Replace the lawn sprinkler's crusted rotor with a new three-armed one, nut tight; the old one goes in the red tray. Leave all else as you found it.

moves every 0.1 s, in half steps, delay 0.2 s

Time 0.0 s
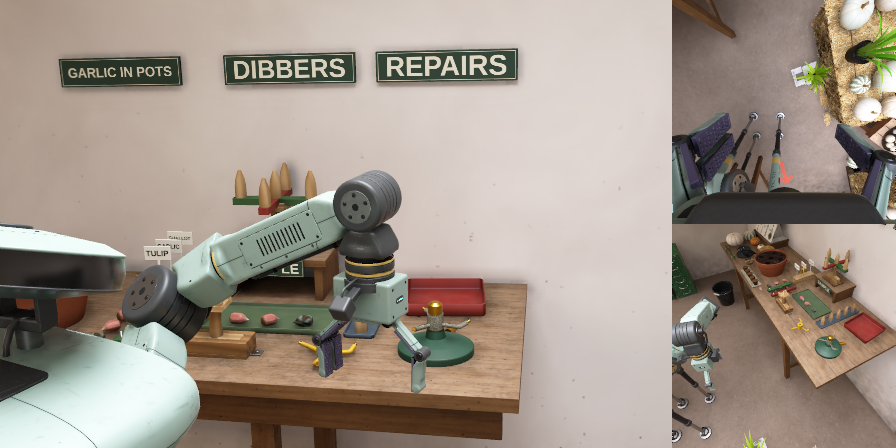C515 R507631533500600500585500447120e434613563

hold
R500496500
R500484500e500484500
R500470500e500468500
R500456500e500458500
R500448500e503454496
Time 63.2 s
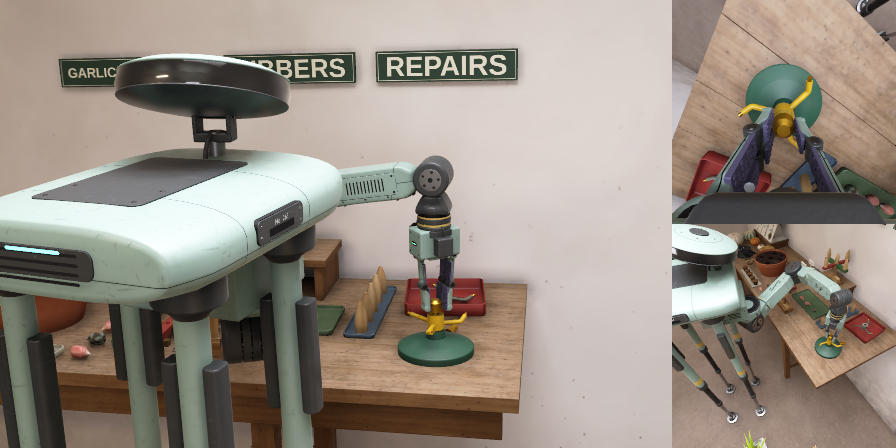C515 R541654672500600500402500482026e455612689

R502506499498608501500e500500500
R502506499500610500500
R502506499500612500500e498502501
R502506499498610501500e500500500
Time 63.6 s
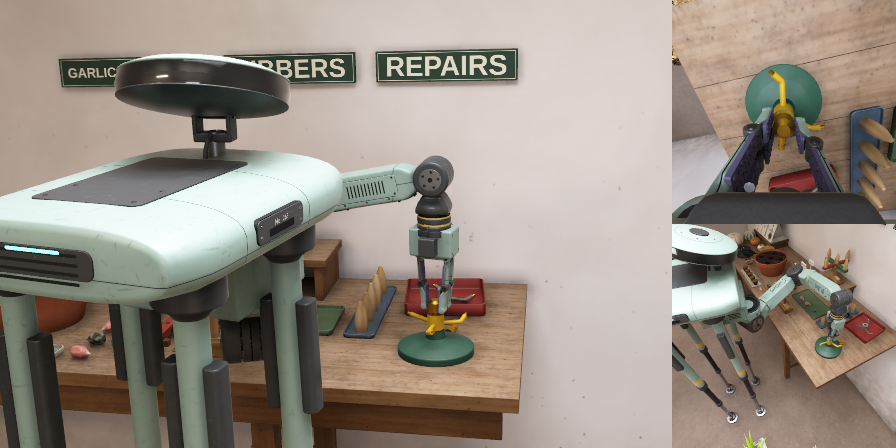C515 R541654672500600500420500560026e455613689

R502506499500608500500e499496498
R502506499500610500500e500500500
R501506497498612501500e501506502
R501506497498610501500e500502500
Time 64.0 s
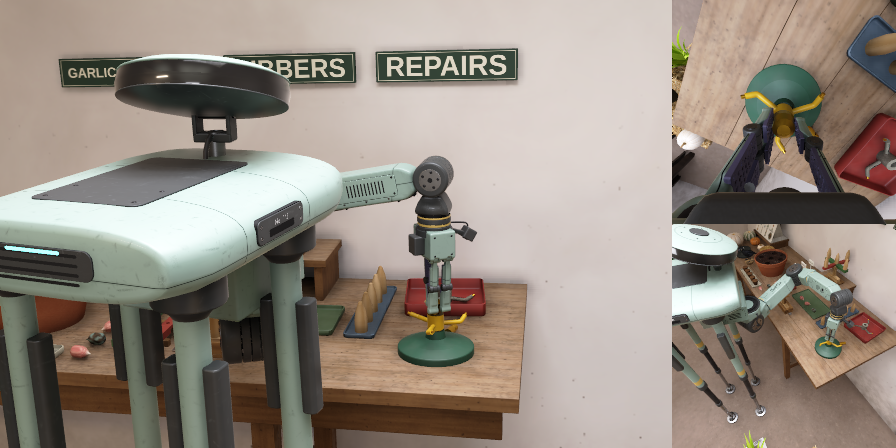C515 R541655672500600500490500599026e455612689

R501506497498610501500
R501506497500608500500e500500500
R501506497500610500500
R501506497498612501500e504500500
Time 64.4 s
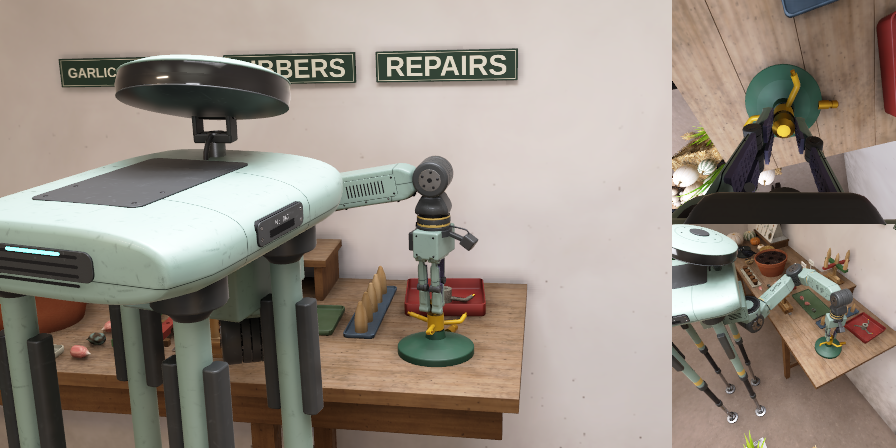C515 R541655672500600500565500576026e454613689

R501506497498610501500e502498499
R501506497500610500500e499494498
R501506497501612502500e503502501
R501506497501612502500e504508503
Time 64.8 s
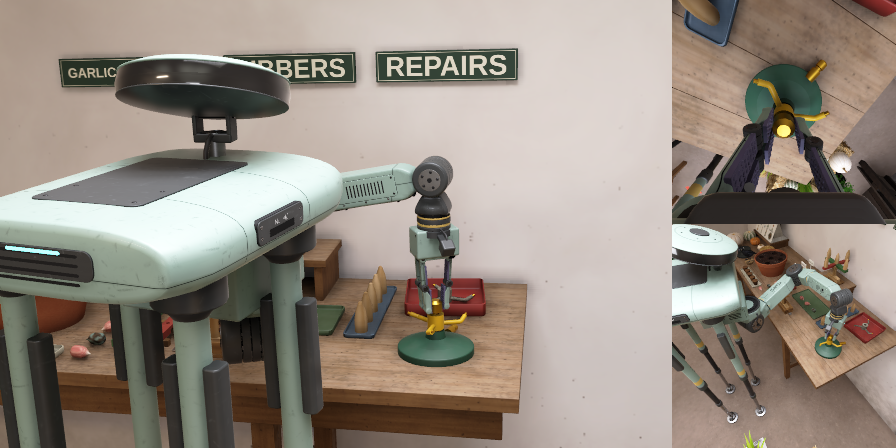C515 R542655672501600500600499503026e454612689

R501506497500612500500e497498499
R501506497500608500500
R499506498501610502500e504500500
R502506499501608502500e503500501
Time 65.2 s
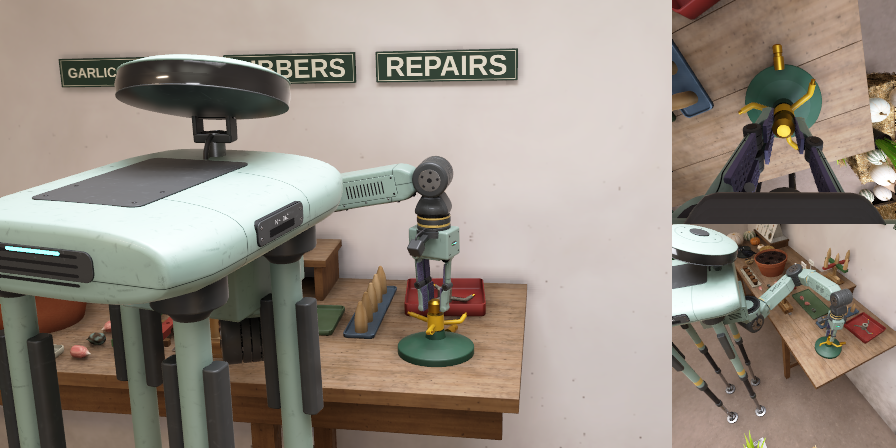C515 R542655672501600500569499428026e455614689

R500506500501602502500
R502506499501566502500
R502506499500522500500
hold
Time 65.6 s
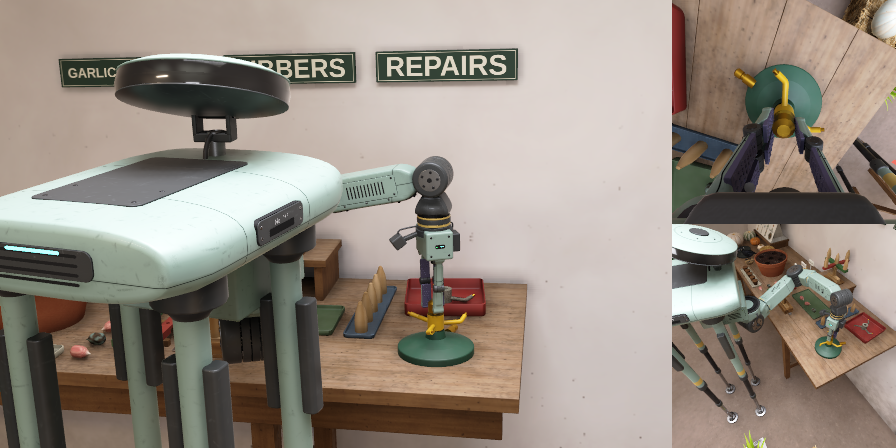C515 R542655672500600500502500400026e456616690

hold
R500506500500496500510
R500506500500486500509
R502504499500460500500
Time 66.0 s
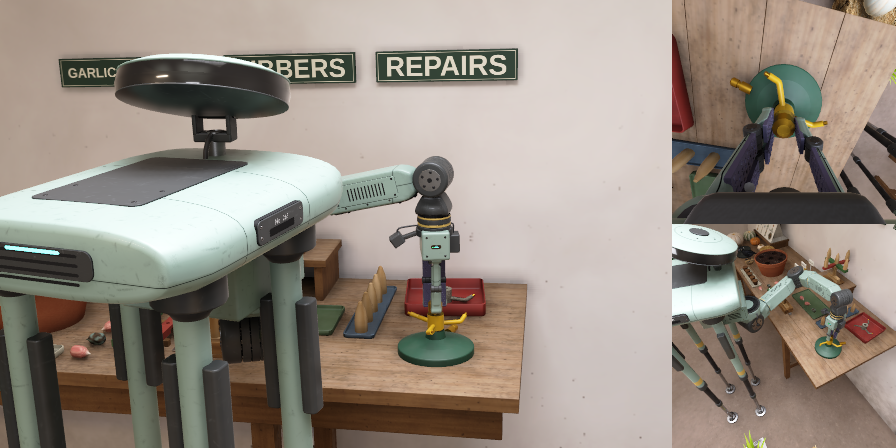C515 R542655672500600500498500400026e456616690

R500500500500432500500
R500498500500410500500
R500498500500396500500e488454484
R500498500500390500500
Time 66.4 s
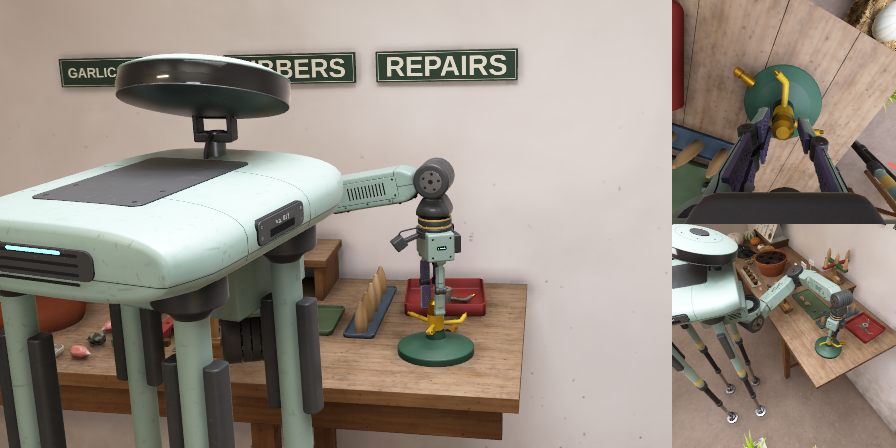C515 R542655672500600500535500406035e454612689

R498498501500392500500e493466486
R499498503500390500500e498490496
R500498500500392500500e499496498
R502498499500390500500e500500500
